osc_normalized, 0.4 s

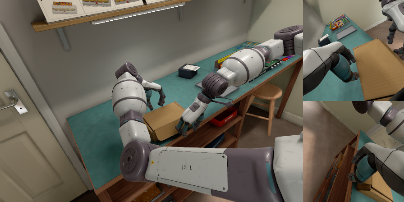R 576 65 836, 16 -2 -99, 14 99 0, 42, tips 22 27 153, 30 89 155, 6 89 155. L 801 99 888, -14 2 -99, 2 100 2, 42, tips 21 -27 153, 30 -89 155, 6 -89 155. Base. Camera 159 499 1431, 72 -42 -56, -57 -82 -11

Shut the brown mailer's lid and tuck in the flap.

[0.085, -0.013, 0.222, 0.016, 0.086, 0.004, 0.28, 0.000, 0.000, 0.000, 0.000, 0.000, 0.000, 0.000, 0.000, 0.000, 0.000, 0.000, 0.000, 0.000, 0.000, 0.000, 0.26, 0.000, 0.000, 0.000, 0.000, 0.000, 0.000, 0.000, 0.000, 0.000, 0.000, 0.000, 0.000]
